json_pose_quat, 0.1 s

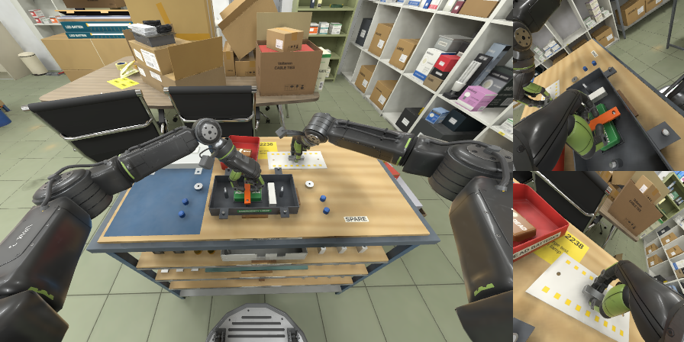R 632 -154 30, 0 1 -100, 100 2 0, 13, tips 15 31 125, 24 60 126, 6 60 125, -10 40 66, -22 39 59. L 452 27 41, -16 3 -99, 1 100 3, 6, tips 18 -33 106, 18 -62 108, 6 -45 63, -10 -43 56, -22 -42 50. Base. Head 0 46. Camera 105 -1 499, 69 0 -72, 0 -100 0
{"right": {"position": [0.632, -0.154, 0.030], "rotation": [0.001, -0.699, -0.715, -0.003], "gripper": 0.013, "thumb": [0.015, 0.031, 0.125], "index": [0.024, 0.060, 0.126], "middle": [0.006, 0.060, 0.125], "ring": [-0.010, 0.040, 0.066], "little": [-0.022, 0.039, 0.059]}, "left": {"position": [0.452, 0.027, 0.041], "rotation": [0.078, -0.005, -0.997, -0.013], "gripper": 0.006, "thumb": [0.018, -0.033, 0.106], "index": [0.018, -0.062, 0.108], "middle": [0.006, -0.045, 0.063], "ring": [-0.010, -0.043, 0.056], "little": [-0.022, -0.042, 0.050]}, "base": [0.000, 0.000, 0.000], "head": [-0.002, 0.803]}

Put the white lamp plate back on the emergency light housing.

{"right": {"rotation": [0.002, -0.699, -0.715, -0.002], "gripper": 0.000, "thumb": [0.015, 0.038, 0.123], "index": [0.023, 0.056, 0.124], "middle": [0.006, 0.058, 0.124], "ring": [-0.010, 0.040, 0.064], "little": [-0.021, 0.039, 0.057]}, "left": {"position": [0.453, 0.029, 0.038], "rotation": [0.078, -0.005, -0.997, -0.012], "gripper": 0.000, "thumb": [0.018, -0.037, 0.104], "index": [0.019, -0.058, 0.106], "little": [-0.021, -0.042, 0.050]}}
